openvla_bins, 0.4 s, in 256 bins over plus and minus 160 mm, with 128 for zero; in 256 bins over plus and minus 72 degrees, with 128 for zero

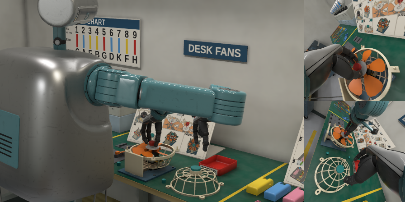R 172 150 1573, -1 97 23, -26 -23 94, 44, tips 15 6 124, 16 87 125, 6 44 74. L 1 161 1761, -1 97 22, 60 18 -78, 35, tips 15 -22 124, 24 -72 126, 7 -72 125. Base. Camera 1478, 1 -97 -23

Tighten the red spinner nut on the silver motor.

128 128 128 128 128 128 119 128 128 128 128 128 128 128 128 128 127 127 127 129 107 123 94 128 128 128 128 128 128 128 128 128 128 128 128
